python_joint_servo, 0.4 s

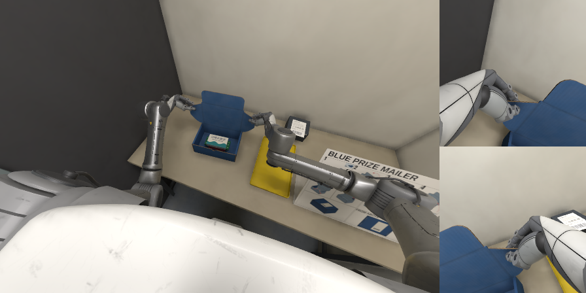R joints 43 37 -73 108 -10 -56 148, 650 11 974, 35 75 -56, 90 -44 -3, 0, tips 17 41 133, 25 54 134, 7 56 135, -11 60 131. L joints 11 12 15 112 37 -68 44, 651 321 972, 38 -74 -56, -88 -48 3, 0, tips 17 -40 133, 25 -53 134, 6 -57 135, -12 -63 131. Torso joints 813. Base. Head 16 57. Camera 125 20 1499, 52 16 -84, 28 -96 0
right.servo_j([0.746, 0.650, -1.274, 1.878, -0.181, -0.969, 2.590])
right.gripper.move(0.000)
right.move_thumb(0.017, 0.041, 0.133)
right.move_index(0.025, 0.054, 0.134)
right.move_middle(0.007, 0.056, 0.135)
right.move_ring(-0.011, 0.060, 0.131)
left.servo_j([0.188, 0.202, 0.268, 1.956, 0.649, -1.183, 0.776])
left.gripper.move(0.000)
left.move_thumb(0.017, -0.040, 0.133)
left.move_index(0.025, -0.053, 0.134)
left.move_middle(0.006, -0.057, 0.135)
left.move_ring(-0.012, -0.063, 0.131)
torso.move(0.813)
base.move(0.000, 0.000, 0.000)
head.move(0.287, 0.986)

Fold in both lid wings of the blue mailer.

right.servo_j([0.592, 0.429, -1.156, 1.910, -0.300, -1.331, 2.623])
right.move_thumb(0.019, 0.060, 0.126)
right.move_index(0.022, 0.045, 0.130)
right.move_middle(0.006, 0.048, 0.131)
right.move_ring(-0.011, 0.056, 0.129)
left.servo_j([0.080, 0.080, 0.163, 2.108, 0.286, -1.151, 1.136])
left.move_thumb(0.018, -0.061, 0.125)
left.move_index(0.022, -0.043, 0.129)
left.move_middle(0.006, -0.049, 0.131)
left.move_ring(-0.012, -0.061, 0.130)
